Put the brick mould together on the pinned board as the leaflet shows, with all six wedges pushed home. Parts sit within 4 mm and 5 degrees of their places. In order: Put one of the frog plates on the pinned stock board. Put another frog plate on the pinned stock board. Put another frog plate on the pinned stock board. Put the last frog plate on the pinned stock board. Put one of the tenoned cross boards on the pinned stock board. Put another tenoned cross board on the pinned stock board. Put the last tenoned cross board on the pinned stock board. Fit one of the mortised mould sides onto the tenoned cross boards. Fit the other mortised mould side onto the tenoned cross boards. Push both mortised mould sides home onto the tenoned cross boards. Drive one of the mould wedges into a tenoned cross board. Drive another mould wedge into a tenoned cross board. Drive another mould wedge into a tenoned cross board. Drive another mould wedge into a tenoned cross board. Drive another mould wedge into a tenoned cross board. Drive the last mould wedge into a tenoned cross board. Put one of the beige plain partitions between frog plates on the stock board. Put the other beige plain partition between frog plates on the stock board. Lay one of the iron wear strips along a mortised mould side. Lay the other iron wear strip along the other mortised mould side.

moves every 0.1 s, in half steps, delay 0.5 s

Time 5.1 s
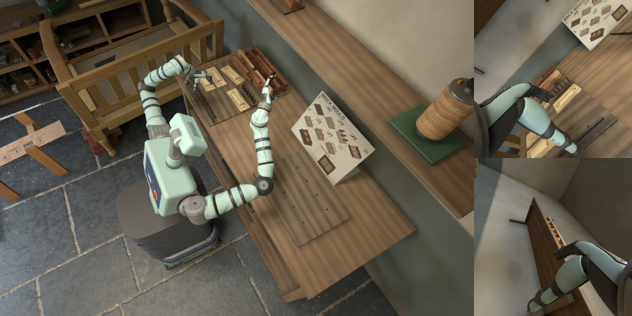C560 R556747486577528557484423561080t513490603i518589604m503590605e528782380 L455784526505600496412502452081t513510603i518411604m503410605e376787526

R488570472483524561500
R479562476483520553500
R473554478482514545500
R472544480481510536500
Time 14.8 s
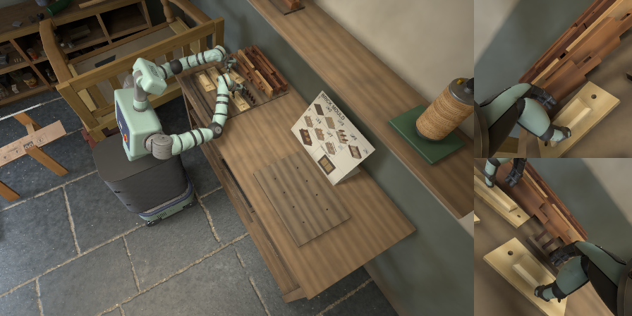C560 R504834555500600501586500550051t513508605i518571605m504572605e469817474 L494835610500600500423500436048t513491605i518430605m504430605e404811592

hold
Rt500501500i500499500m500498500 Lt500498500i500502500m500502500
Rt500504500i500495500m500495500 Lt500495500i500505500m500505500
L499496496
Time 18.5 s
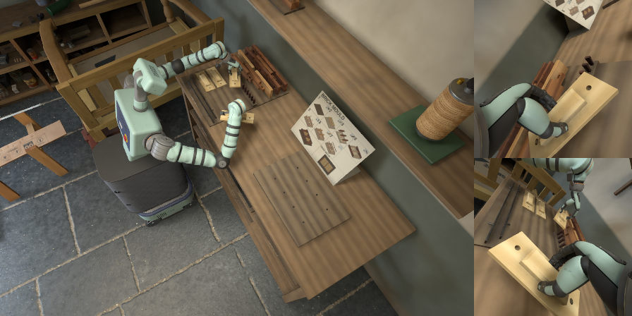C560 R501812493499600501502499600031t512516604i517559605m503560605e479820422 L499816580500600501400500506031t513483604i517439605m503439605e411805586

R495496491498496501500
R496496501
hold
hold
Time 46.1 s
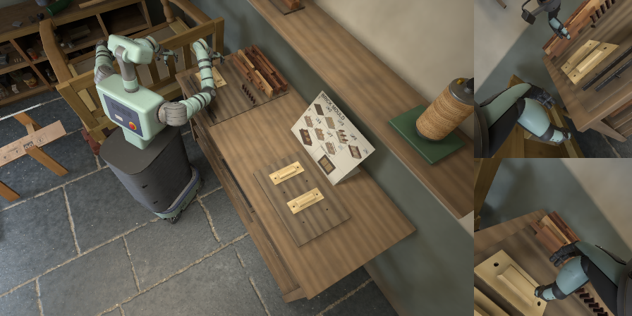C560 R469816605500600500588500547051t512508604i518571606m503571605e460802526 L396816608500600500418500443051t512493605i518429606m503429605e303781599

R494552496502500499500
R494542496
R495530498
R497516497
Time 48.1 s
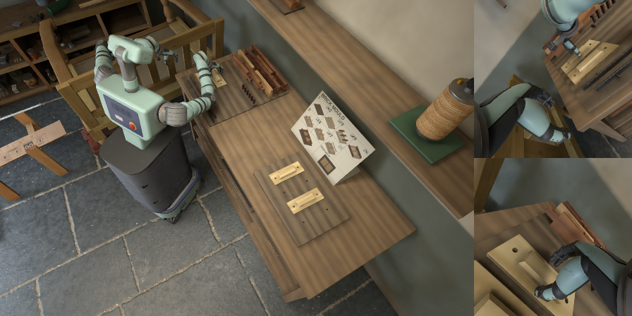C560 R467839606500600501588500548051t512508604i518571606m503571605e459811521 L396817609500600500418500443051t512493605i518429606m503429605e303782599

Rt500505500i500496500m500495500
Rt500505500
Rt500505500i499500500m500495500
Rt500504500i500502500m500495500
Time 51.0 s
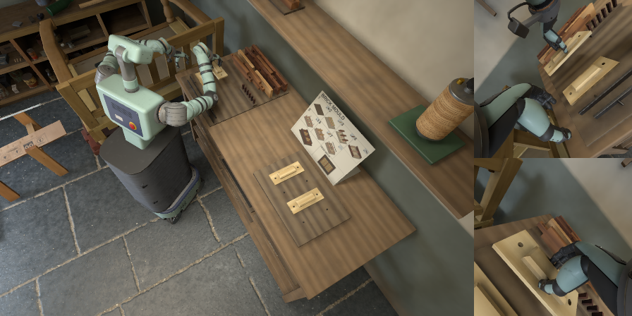C560 R469815598500600501574500567031t514519604i517563605m503562606e468809517 L419817604500600500415500447051t512493605i518429606m503429605e330785603

R519492434500442500500 L554526485501504497500
R517492435501444502500 L533544491
R514492442499450503500e516504456 L513548495
R512494451498458501500 L501544497500500500500
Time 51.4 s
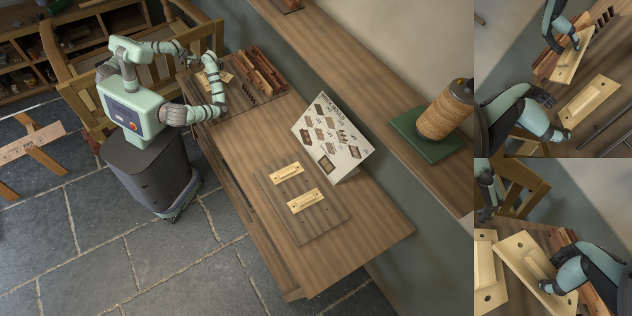C560 R473814584500600501539500592031t513519604i517563605m503562606e479813501 L438817599500600500413499450051t512493605i518429606m503429605e347786600

R508496463498468501500 L496536499
R505496473498476501500t498515496m501490497 L496526499
R503496484500486500500 L497512499
hold
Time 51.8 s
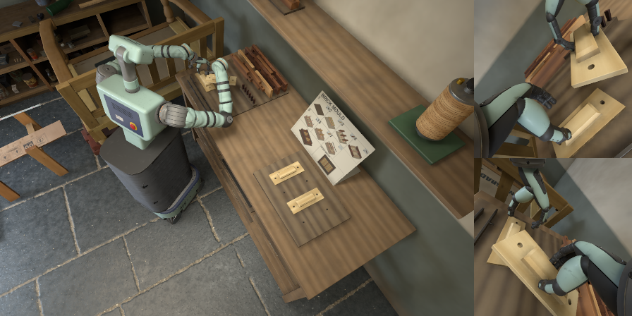C560 R478813569499600501497499600031t513518604i517563605m503562606e485814488 L449825596500600500412500452051t512493605i518429606m503429605e355791596

hold
hold
hold
hold
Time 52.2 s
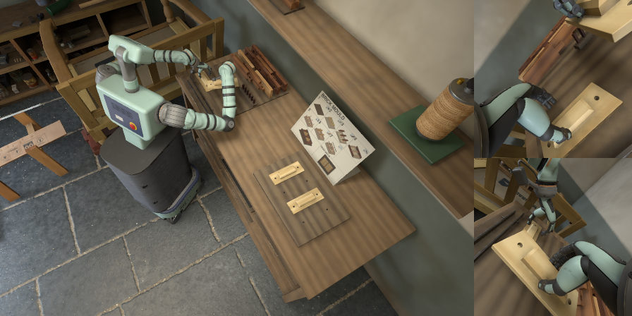C560 R480812562499600500475500597031t512518604i517563605m503562606e487814483 L449832596499600500412500452051t512493605i518429606m503429605e355794595

L496498499
R496496501
R494496502 L496496501
Rt501515497
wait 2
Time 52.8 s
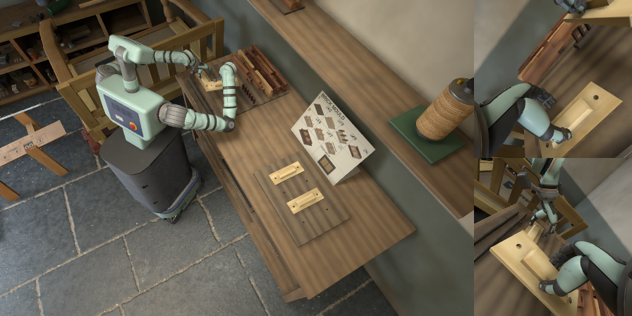C560 R480813562499600500474499597031t511518604i517562605m503562606e487814483 L449832596500600500412500452051t512493605i518429606m503429605e355794595

L495516498
L495534498
L496534499
L497526499499500498500
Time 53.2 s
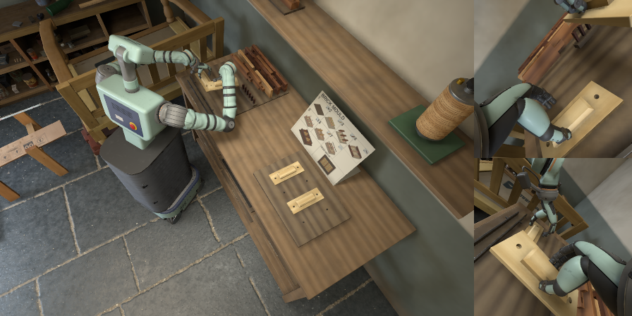C560 R480813562499600500474500597031t512518604i517562605m503562606e487814483 L449832596500600500412500452051t512493605i518429606m503429605e354794595

L497516499
hold
hold
hold
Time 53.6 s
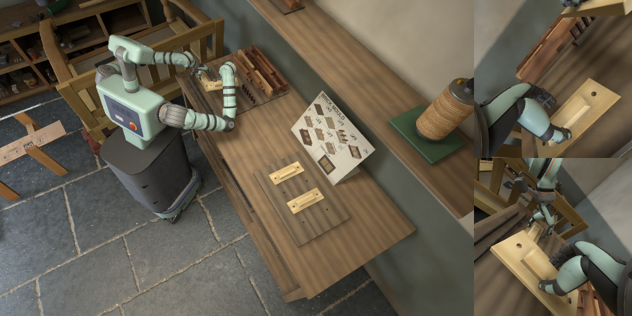C560 R480813562499600500474500597031t512518605i517562605m503562606e487814483 L448837596500600500412500453051t512493605i518429606m503429605e354797594

Lt500495500i500504500m500505500
hold
Li500505500m500505500
Lt500496500i500505500m500505500
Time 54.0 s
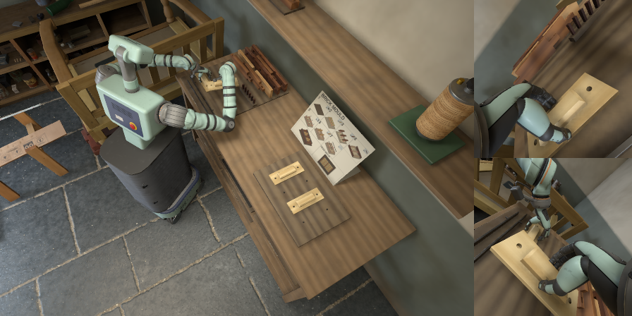C560 R480813562499600500474499597031t512518605i517562605m503562606e487814483 L448841596500600500412500453051t512493605i518429606m503429605e353799594

Lt500496500i500505500m500505500
Lt500496500i500506500m500505500
Lt500496500i500506500m500505500
Lt500495500i500506500m500505500
Lt500498500i500502500m500501500
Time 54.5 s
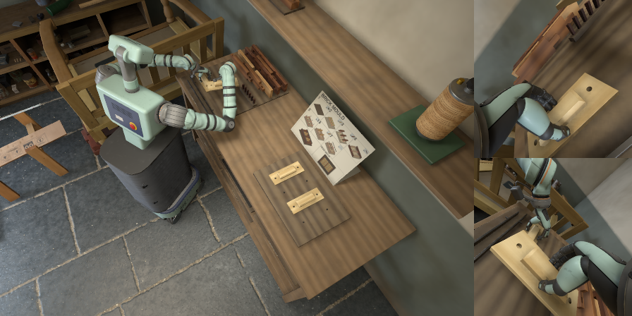C560 R480813562499600500474500597031t512518605i517562605m503562606e487814483 L448841596500600500412500453041t512488605i518434606m503435605e353799594

Lt501491498i500505498m500502499
Lt501484496i500508497m500503498
Lt501482496i500510497m501505498
Li500511497m501506498
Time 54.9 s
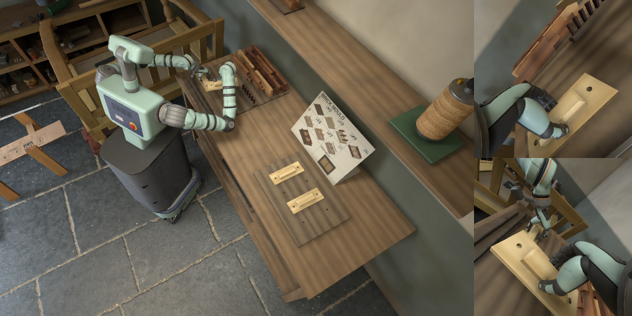C560 R480813562499600500474500597031t512518605i517562605m503562606e487814483 L448841596500600500412500453033t512486605i518440606m503440606e353799594

hold
Rt501515496i500495499
Li499511498
hold
R500496500500496500500 L497476499
R504498501500488500500 L497444499
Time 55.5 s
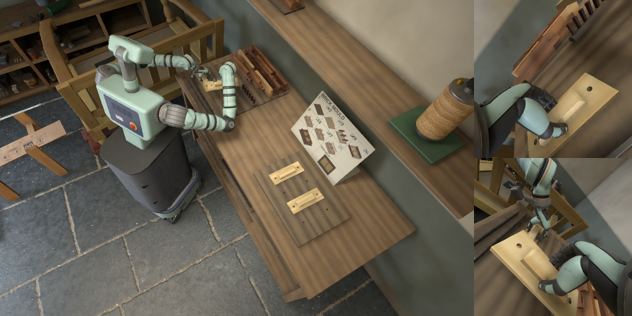C560 R480813562499600500474500597031t512518605i517562605m503562606e487814483 L448841596500600500412500452031t512484604i518440605m504439605e353799594

R507500502499478498500 L497412497500502500500
R510500503499470498500e496498518 L498388494500508500500
R511500502500466500500 L499400492500524500500
R514502504500464500500 L502442489500546500500
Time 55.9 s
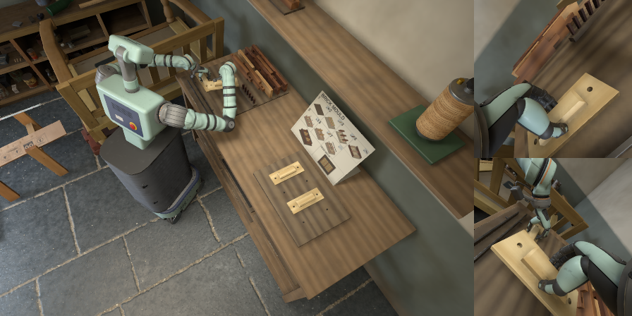C560 R480813562499600500473500596031t513518604i517563605m503562606e487814484 L448839596500600500412500453031t512484604i518440605m504440605e353798594

R515502505500464500500 L504478486500560500500
R513502506499464498500 L504492486500566500500t502483496
R512502504499466498500 L504496486500566500500
R511500502500470500500 L505496485500564500500
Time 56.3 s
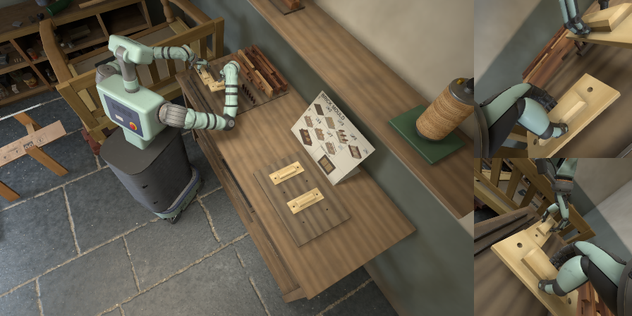C560 R483814563499600500453500588031t513518604i517563605m503562606e487813486 L449819595500600500408500460031t512484604i518440605m504440605e354788597

R509500501502474499500 L504496486500560500500
R506498500501478497500e495490523 L504496486500554500500
R506498500499482498500 L502496489502546499500
R504498501500484500500 L499496492502534499500
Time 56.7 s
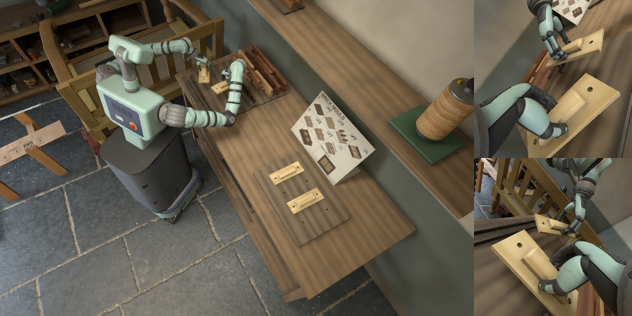C560 R486815564500600499431500572031t513518604i517563605m503562606e488809490 L450817592500600500400500507031t512484604i518440605m504440605e355788597

R500498500500490500500 L498496494500520500500
R498496501 L497496497500508500500
L497496499
hold
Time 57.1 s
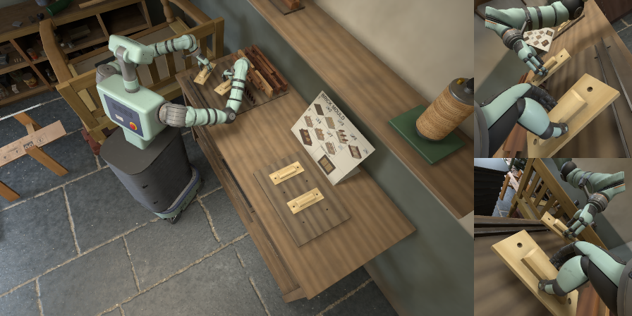C560 R489816565500600499419500559031t513518604i517563605m503562606e488806494 L452817590500600500412500547031t513484604i518440605m504440605e361788594

hold
hold
B500499499
B499494497
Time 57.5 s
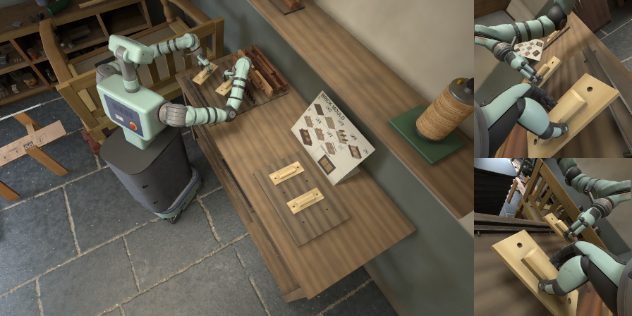C560 R489816565500600499417500555031t513518604i517563605m503562606e488805494 L452817589500600499416500555031t513484604i518440605m504440605e363787593

B497487494
B496479491
Lt503483496m499506498 B495472487
B494466484
R502496495 B492461481
B491455479
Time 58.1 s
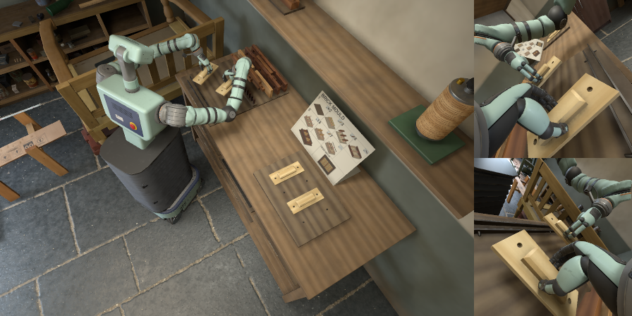C560 R490816564500600499417501556031t513518604i517563605m503562606e490805491 L453817588500600499417501555031t513484604i518440605m504440605e366787591

B490450476
B489445474
B488441472
Lt500483496m501505499 B487438470
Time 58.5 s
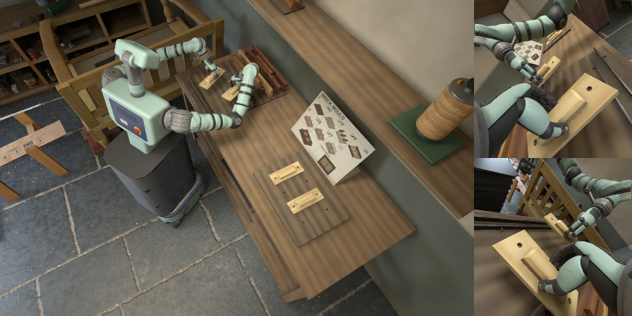C560 R504816549500600499419500559031t513518604i517563605m503562606e502805475 L468817575500600499419500559031t514484604i518440605m503440605e382787581

B487435468
Rm501489496 B486432468
B486431467
B485431467
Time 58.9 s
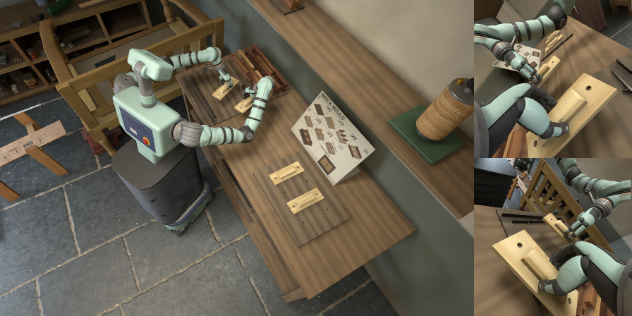C560 R526816522500600499424501565031t513518604i517563605m503562606e518805447 L491817551500600499424500565031t514484604i518440605m503440605e408787562

B485430467
B486431467
B486433467
B486435468
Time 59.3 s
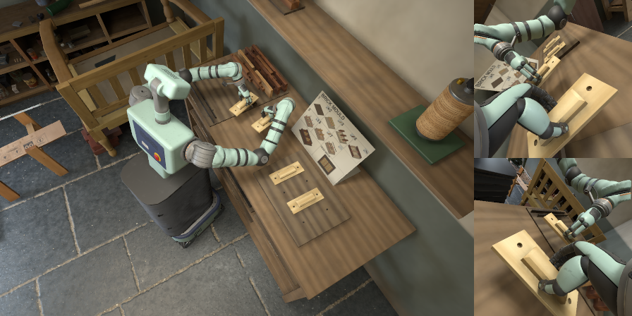C560 R550816485500600499431500572031t513518604i517562605m504561605e536805411 L519817517500600500430500572031t513483604i518440605m504440605e437787536

B487437470
B488440472
B489444474
B490449476
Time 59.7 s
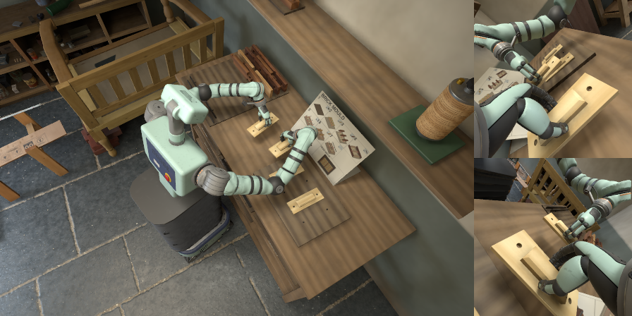C560 R572816444500600500439500579031t513518604i517562605m504561605e550805372 L545816478500600500438500579031t513483604i518440605m504440605e465787507

B491454478
B492460480
B493466483
B495472487
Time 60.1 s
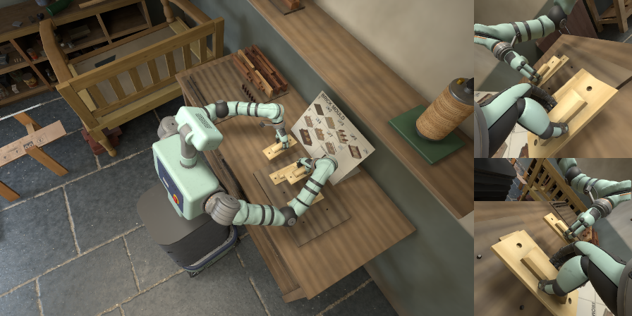C560 R588816405500600500446500584031t513518604i517562605m504561605e559805337 L564817442500600500445500584031t513483604i518440605m504440605e486787479

B496479490
B497486493
B499492496
hold
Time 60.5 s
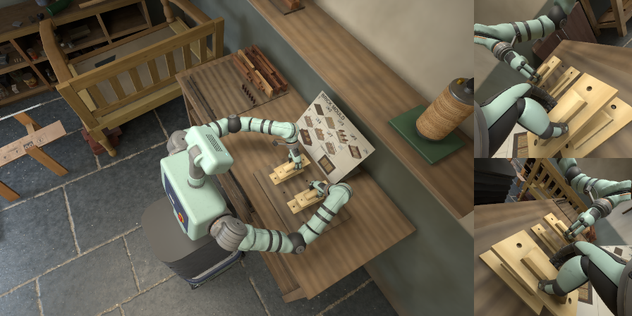C560 R597816377500600500452500588031t513518604i517562605m504561605e564805313 L575817416500600500451500587031t513483604i518440605m504440605e499787459

hold
hold
hold
hold
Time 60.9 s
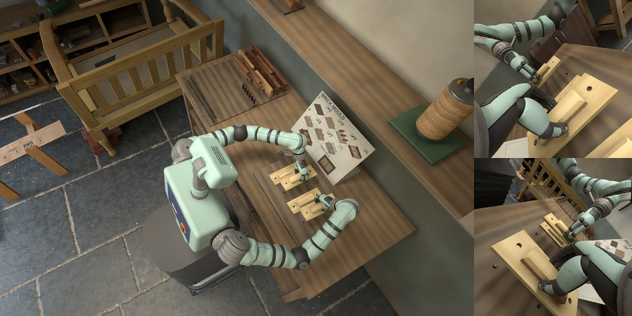C560 R600816365500600500454500589031t513518604i517562605m504561605e565805304 L580817404500600500454500589031t513483604i518440605m504440605e504787451

hold
hold
hold
R495520498499498498500 L496522499
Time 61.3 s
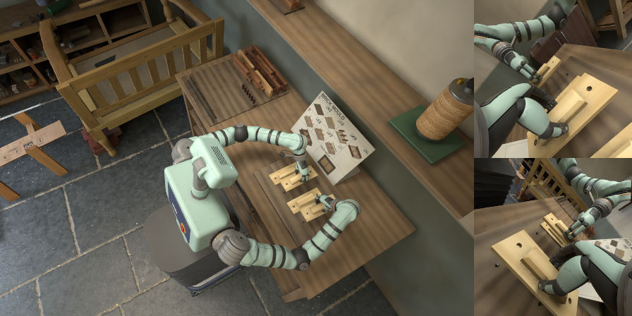C560 R601816365500600499454500589031t513518604i517562605m504561605e565805303 L580817404500600500454500589031t513483604i518440605m504440605e504787450

R495546493501496497500 L497546497
R495558491501496497500 L498556494498502501500
R495558493501496497500 L499558496
R496548495e479532514 L497548497
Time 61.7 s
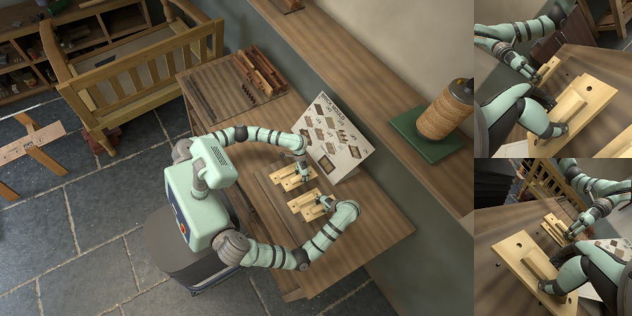C560 R601816365500600500454500589031t513518604i517562605m504561605e565805303 L580817404500600500454500589031t513483604i518440605m504440605e504787450

R494532496499498498500 L497534499499500498500
R495516498 L497516499
L496502499
Lt500484496m500506498
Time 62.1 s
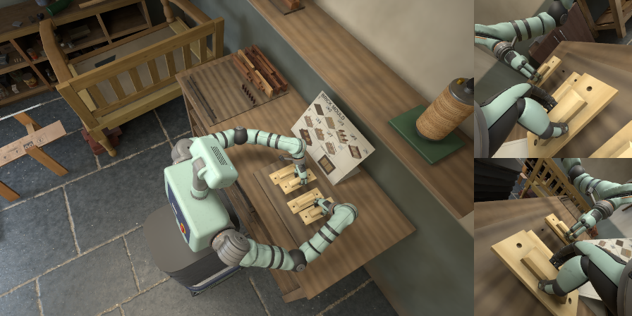C560 R600827363501600500452500588031t513518604i517562605m504561605e561813303 L580827403499600499455500589031t513483604i518440605m504440605e503794448

hold
hold
hold
R496498501502500499500 L497500499
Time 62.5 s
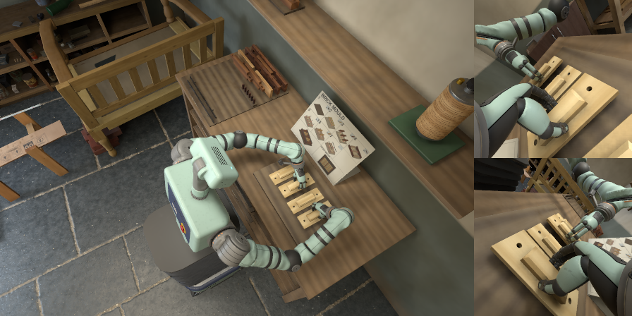C560 R600834362502600500451501587031t513518604i517562605m504561605e558816304 L580834403500600499455501589031t513483604i518440605m504440605e503797447

R496504501 L496504499
R497508499 L496508499
R497510499 L496508501498500501500
R496510501 L498508501
